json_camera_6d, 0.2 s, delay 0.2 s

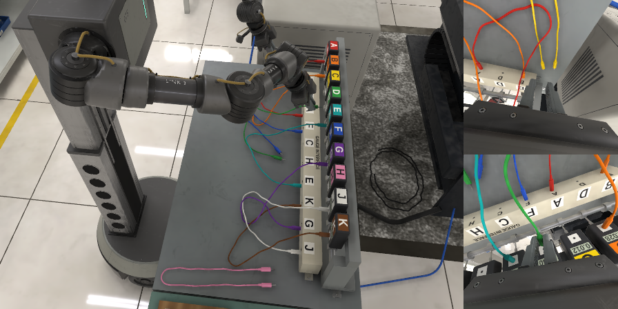R 270 -167 1366, 50 43 75, 11 -89 44, 11. L 166 -389 1578, 49 56 67, 12 -80 59, 22. Base. Camera 1178, 1 -59 -81
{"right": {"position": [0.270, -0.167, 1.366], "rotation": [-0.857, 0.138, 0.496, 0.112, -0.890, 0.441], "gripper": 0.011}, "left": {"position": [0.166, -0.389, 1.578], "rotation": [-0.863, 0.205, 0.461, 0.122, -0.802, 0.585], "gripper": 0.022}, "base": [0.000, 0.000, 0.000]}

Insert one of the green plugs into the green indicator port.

{"right": {"position": [0.275, -0.166, 1.366], "rotation": [-0.861, 0.134, 0.490, 0.113, -0.890, 0.442], "gripper": 0.000}, "left": {"position": [0.166, -0.388, 1.578], "rotation": [-0.863, 0.205, 0.461, 0.122, -0.802, 0.585], "gripper": 0.022}, "base": [0.000, 0.000, 0.000]}
